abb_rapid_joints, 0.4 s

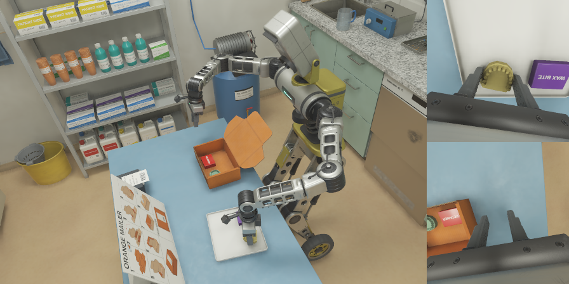R joints 89 44 -80 96 83 -93 -129, 506 -205 142, 17 0 -99, 0 -100 0, 35. L joints 91 63 -105 81 -87 76 -3, 476 414 23, 0 0 -100, -35 -94 0, 56. Torso joints 399. Base. Camera 708 1111 1165, -16 -73 -66, -95 30 -11
T_ROB_R: MoveAbsJ [89.0,44.2,-80.2,95.7,82.5,-93.0,-129.3], vmax, fine, tool0;
T_ROB_R: g_MoveTo 35.3;
T_ROB_L: MoveAbsJ [91.1,63.0,-105.2,80.8,-87.2,76.0,-2.9], vmax, fine, tool0;
T_ROB_L: g_MoveTo 56.5;
Set_torso [398.6];
Set_base [0.0,0.0,0.0];

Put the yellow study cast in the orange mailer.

T_ROB_R: MoveAbsJ [89.2,44.1,-80.1,95.7,82.6,-93.1,-129.3], vmax, fine, tool0;
T_ROB_L: MoveAbsJ [99.1,61.1,-106.5,89.4,-85.5,81.4,9.4], vmax, fine, tool0;
T_ROB_L: g_MoveTo 53.6;
Set_torso [397.3];
Set_base [-0.1,0.0,0.0];
